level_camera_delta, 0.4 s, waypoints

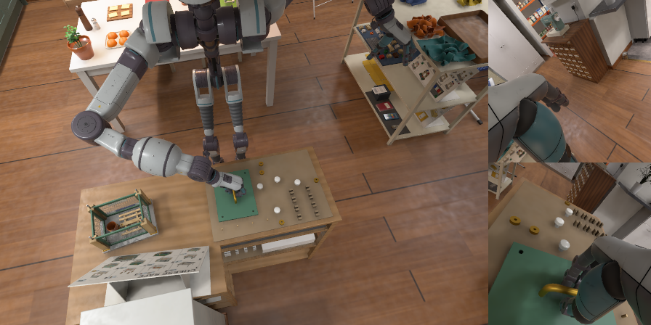R -95 1169 550, 0 100 -1, 99 0 -13, 11, tips 22 43 153, 34 75 154, 9 74 154. L 573 801 979, 1 100 0, -96 1 27, 119, tips 22 14 152, 30 -130 154, 6 -130 154. Base. Camera 1210, -3 86 52, 100 4 0

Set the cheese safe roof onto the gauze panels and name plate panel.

R500500500500500500489t500506500i500494500m500494500 L500500500 B500500500
